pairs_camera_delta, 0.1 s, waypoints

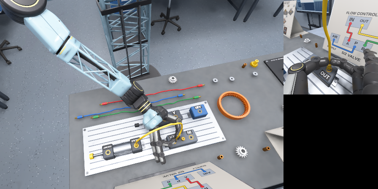R 146 194 681, 68 73 -6, -69 62 -36, 1, tips 0 -16 158, 30 106 171, 0 8 159, -30 106 171. Base. Camera 781, -2 -51 -86

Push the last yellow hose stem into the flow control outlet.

position x=+0 y=+0 z=+1 rotation rx=+0.6 ry=-0.4 rz=+0.4 grip=-1 thumb thumb_x=+0 thumb_y=+17 thumb_z=-11 index index_x=+0 index_y=-5 index_z=+2 middle middle_x=+0 middle_y=-26 middle_z=-19 ring ring_x=+0 ring_y=-4 ring_z=+2 | base forward=+0 left=+0 turn_left=+0.0
